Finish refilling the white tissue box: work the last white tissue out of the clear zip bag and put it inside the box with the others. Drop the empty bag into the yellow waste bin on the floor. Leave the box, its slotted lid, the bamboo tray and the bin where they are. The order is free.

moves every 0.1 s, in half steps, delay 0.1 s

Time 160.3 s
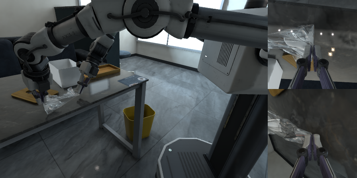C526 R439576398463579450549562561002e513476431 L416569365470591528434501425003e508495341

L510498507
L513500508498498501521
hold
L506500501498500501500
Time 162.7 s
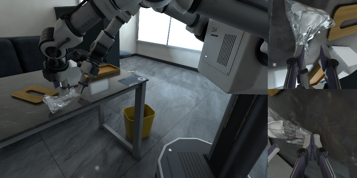C526 R440577399464579451550561562002e513475431 L429564381472586543419455537031e513479347

L512500513494534512500
L506498505498514504500
hold
hold
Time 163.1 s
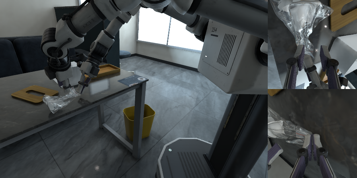C526 R440577399464579451550561562002e513475431 L430564383476586545431452554031e513479348

hold
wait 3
L511488502500494497500
L520480503502488493500
L524472505501484492500
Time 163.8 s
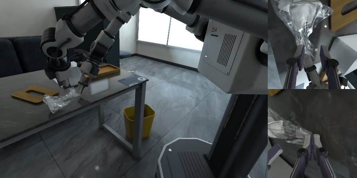C526 R440577399464579451550561562002e513475431 L430563383476586545430452553031e513479348

L524474505501484492500
L515482504501488494500
L508494501
L503498500502500499500
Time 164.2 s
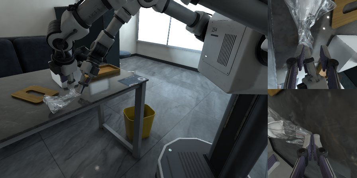C526 R440577399464579451550561562002e513475431 L434559384475587543423455545031e516473350

hold
hold
hold
hold
hold
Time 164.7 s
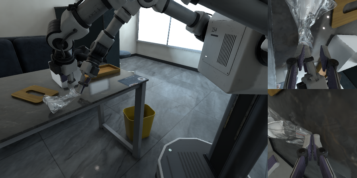C526 R440577399464579451550561562002e513475431 L434559384476586544422456545031e516473350

L503500500502486493500
L501500502506474488500
L500500503508466484500
L498500501510464483500
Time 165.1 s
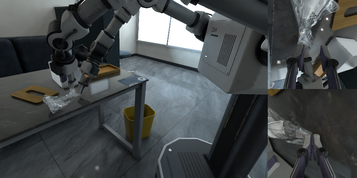C526 R440577399464579451550561562002e513475431 L434559384476587543414460531031e516473350

L498500501510464483500
L498500501508466484500
L500500503507466482500
L500500503507466482500
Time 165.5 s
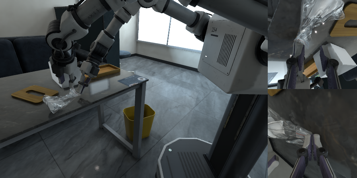C526 R440577399464579451550561562002e513475431 L433559385476587543406469510031e516474351

L500500503508464484500
L500500503508466484500
L500500503510466483500
L498500501510466483500
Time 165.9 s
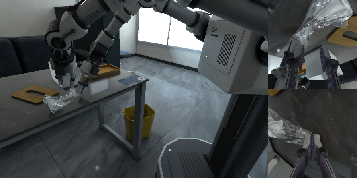C526 R440577399464579451550561562002e513475431 L432560386476588542403482482031e515476351

L498500501508466484500
L498500501508466484500
L500500503508464484500
L500500503508464484500
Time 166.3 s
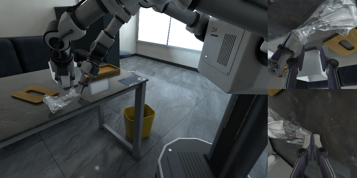C526 R440577399464579451550561562002e513475431 L431560386477588541409495459031e515477351

L500500503508466484500
L500502503510466483500
L501502502510466483500
L498500501508466484500
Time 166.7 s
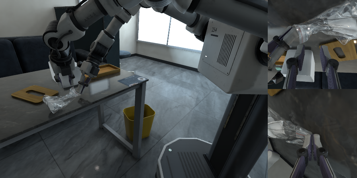C526 R440577399464579451550561562002e513475431 L431561387477589541420507440031e514478351

L498498501507466482500
L500500503508468484500
L501500502506478491500
hold
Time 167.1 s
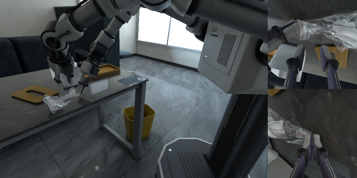C526 R440577399464579451550561562002e513475431 L430561387478589540438519424031e513480351

hold
hold
R504500499494500505500 L503498500496516505496
R504500499489502508500 L504500502493530510492
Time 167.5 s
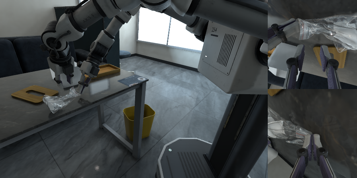C526 R440577399463578450549562561002e513475431 L430561387478589540436518426031e513480351

R504500502487502512500 L502500503492538513500
R504498502485502514500 L502500503491538514496
R504500502485502514500 L501500502491538514500
R504500499485502514500 L501500502491538514496
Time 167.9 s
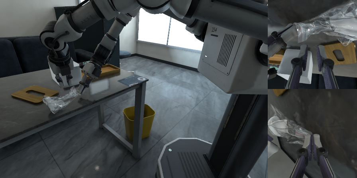C526 R440577400456570443545572554002e512476433 L430562388480590540417507444019e513483351

R503500500487502512500 L501500502492538513500
R503500500487502512500 L501500502492538513496
R503500500485502514500 L501500502492538513500
R503500500485502514500 L502500503492538513500
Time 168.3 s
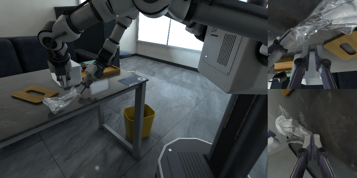C526 R440577400451562439539579547002e512477435 L429562388482590540406497465011e512485351

R503500500485502514500 L502500503491538514500
R503500500487502512500 L502500503491538514496
R506500501492502509500 L504500502492538513500
R503498500 L502500503492538513495
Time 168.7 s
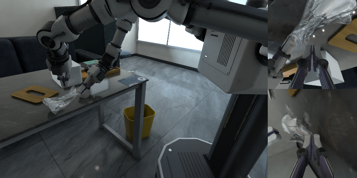C526 R441578400445551434533586539002e510481437 L429562389484591539401487491003e512487352

R502498499 L503502500492536513500
L503504500491536514500
L503504500491538514500
L504504502491538514500
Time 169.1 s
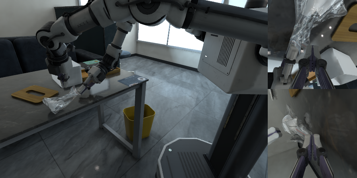C526 R441578400444550434532586539002e510481437 L429563389486592537404478518000e511490352

L506508501492538513500
L506508501492538513500
L504508499492538513500
L503508500492536513500
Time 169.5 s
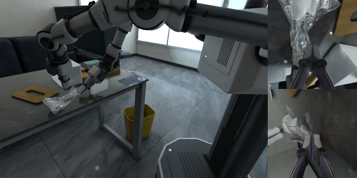C526 R441578400444550434532586539002e510481437 L429565390487593536415471544000e511493352

L504504499494524509500
hold
hold
hold
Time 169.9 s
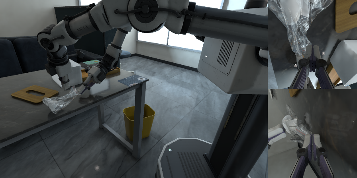C526 R441578400444550434532586539002e510481437 L429566390487593534423469556000e510494353

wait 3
L506498498
hold
L506498498
hold
